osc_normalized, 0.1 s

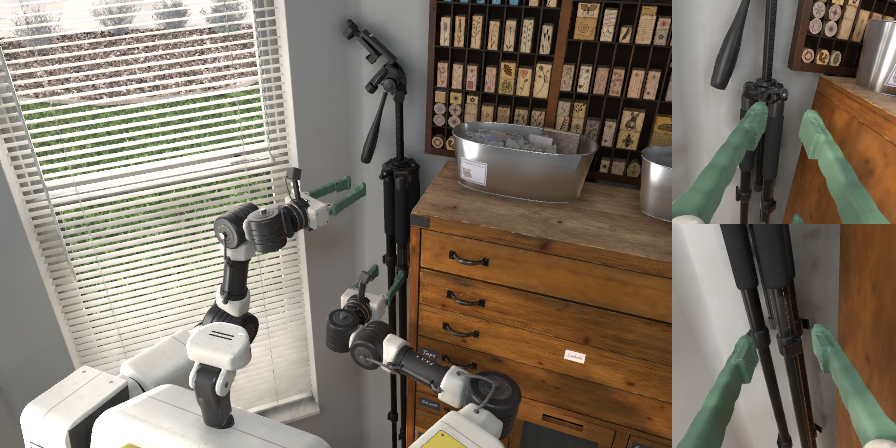R 756 -50 1295, 100 -4 -5, -4 -100 4, 56. L 704 13 1564, 93 -36 0, -36 -93 0, 34. Camera -437 -517 2240, 76 38 -52, 43 -90 -4

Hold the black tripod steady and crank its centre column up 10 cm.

done
